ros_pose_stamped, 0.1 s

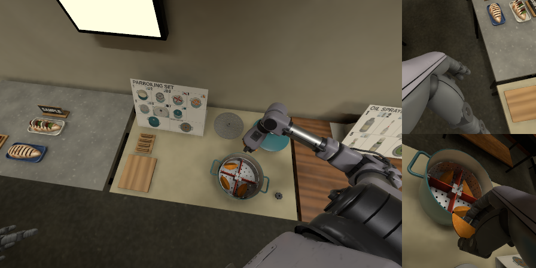R 294 -397 178, 15 -15 -98, -29 94 -19, 24, tips 15 27 124, 22 67 125, 5 66 125, -12 43 56, -28 41 51. L 426 384 446, 3 -51 -86, -47 -77 44, 96, tips 15 12 123, 26 -105 124, 5 -106 125, -16 -106 122, -40 -102 103. Base. Head -35 66. Camera 209 -34 933, 33 -23 -91, -57 -82 0
right_pose: {position: {x: 0.2943, y: -0.3967, z: 0.1780}, orientation: {x: -0.151, y: 0.983, z: -0.088, w: 0.061}}
right_gripper: {position: 0.0240}
right_thumb: {thumb_x: 0.0149, thumb_y: 0.0274, thumb_z: 0.1241}
right_index: {index_x: 0.0222, index_y: 0.0665, index_z: 0.1252}
right_middle: {middle_x: 0.0050, middle_y: 0.0663, middle_z: 0.1247}
right_ring: {ring_x: -0.0118, ring_y: 0.0432, ring_z: 0.0559}
right_little: {little_x: -0.0278, little_y: 0.0406, little_z: 0.0511}
left_pose: {position: {x: 0.4261, y: 0.3844, z: 0.4456}, orientation: {x: 0.936, y: -0.228, z: 0.079, w: 0.254}}
left_gripper: {position: 0.0960}
left_thumb: {thumb_x: 0.0150, thumb_y: 0.0120, thumb_z: 0.1231}
left_index: {index_x: 0.0259, index_y: -0.1055, index_z: 0.1244}
left_middle: {middle_x: 0.0050, middle_y: -0.1062, middle_z: 0.1253}
left_ring: {ring_x: -0.0161, ring_y: -0.1064, ring_z: 0.1217}
left_little: {little_x: -0.0397, little_y: -0.1020, little_z: 0.1032}
base: {forward: 0.0000, left: 0.0000, turn_left: 0.000}
head: {pan: -0.612, tilt: 1.152}

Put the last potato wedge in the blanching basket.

right_pose: {position: {x: 0.2423, y: -0.3621, z: 0.1727}, orientation: {x: -0.151, y: 0.988, z: -0.028, w: -0.027}}
right_gripper: {position: 0.0096}
right_thumb: {thumb_x: 0.0168, thumb_y: 0.0468, thumb_z: 0.1186}
right_index: {index_x: 0.0213, index_y: 0.0554, index_z: 0.1223}
right_middle: {middle_x: 0.0050, middle_y: 0.0572, middle_z: 0.1213}
right_ring: {ring_x: -0.0116, ring_y: 0.0428, ring_z: 0.0563}
right_little: {little_x: -0.0275, little_y: 0.0402, little_z: 0.0515}
left_pose: {position: {x: 0.4261, y: 0.3847, z: 0.4457}, orientation: {x: 0.936, y: -0.228, z: 0.079, w: 0.254}}
left_thumb: {thumb_x: 0.0150, thumb_y: 0.0119, thumb_z: 0.1231}
left_index: {index_x: 0.0259, index_y: -0.1054, index_z: 0.1244}
base: {forward: 0.0000, left: 0.0003, turn_left: 0.000}
